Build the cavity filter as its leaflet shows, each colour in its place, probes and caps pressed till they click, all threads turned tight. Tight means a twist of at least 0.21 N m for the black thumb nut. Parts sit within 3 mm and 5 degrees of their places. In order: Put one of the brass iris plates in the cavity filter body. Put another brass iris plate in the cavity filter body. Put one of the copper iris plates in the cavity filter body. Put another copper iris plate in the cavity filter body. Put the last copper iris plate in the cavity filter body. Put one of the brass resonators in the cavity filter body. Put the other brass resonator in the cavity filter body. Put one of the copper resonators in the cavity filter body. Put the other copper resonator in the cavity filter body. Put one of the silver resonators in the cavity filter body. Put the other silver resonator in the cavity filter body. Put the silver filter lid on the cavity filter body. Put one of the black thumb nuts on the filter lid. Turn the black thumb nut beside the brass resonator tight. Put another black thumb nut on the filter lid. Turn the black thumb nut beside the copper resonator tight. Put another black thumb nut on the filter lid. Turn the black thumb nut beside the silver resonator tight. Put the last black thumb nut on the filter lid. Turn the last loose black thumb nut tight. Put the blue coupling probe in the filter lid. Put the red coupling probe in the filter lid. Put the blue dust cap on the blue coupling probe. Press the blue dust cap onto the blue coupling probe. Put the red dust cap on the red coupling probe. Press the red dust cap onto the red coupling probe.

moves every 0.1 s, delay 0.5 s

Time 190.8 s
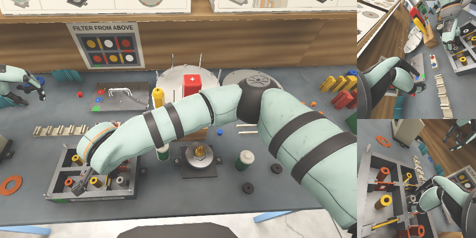C554 R442616301496600502426496567013t513522604i513558606m506537559e533565307 L405586325500600500413501451013t513478604i513442605m506464562e363556247 E497546

hold
Rm500500501 Lt500501500i500499500
Lt500508502i500491502m499499510
Lt500519502i501481502m498492527
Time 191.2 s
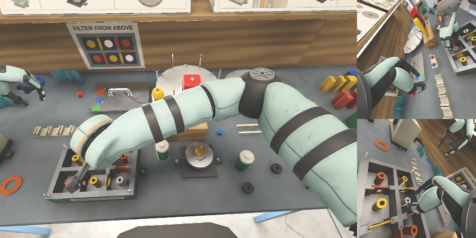C554 R442612301496600502426496567013t513522604i513558606m505537560e533562307 L405586325500600500413501451013t513478604i513442605m506464562e363556247 E497546

Lt500527500i504474500m498465540
Lt500525497i505477497m499454533
Li506486497m501460518
Lm502474503
Lm502487499
hold
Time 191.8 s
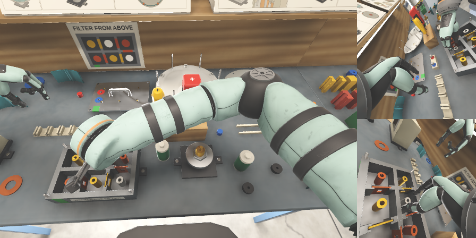C554 R442612301496600502426496567013t513522604i513558606m506537562e533562307 L405586325500600500413501451032t513490607i513429608m505461580e363556247 E497546

hold
hold
hold
hold
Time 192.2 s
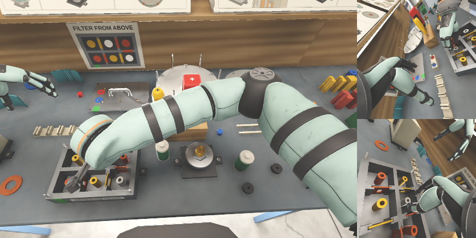C554 R442612301496600502426496567013t513522604i513558606m506537562e533562307 L405586325500600500413501451081t513510603i520411604m505415606e363556247 E497546

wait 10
R513492500499499499500 L509502507499494502500t500491501i500506501m500504500
R525485500498498498500 L517507516498487504500t500486501i500512501m500510500
R535478501497498498500 L522508521498484503500t500484501i500514501m500512500
R541473501497497497500 L523508523499483501500t500487500i500512500m500512500
R542470501497497496500 L523507523501483500500t500487500i500511500m500512500
R541468501497497496500 L521507522502483500500t500486500i500511500m500512500
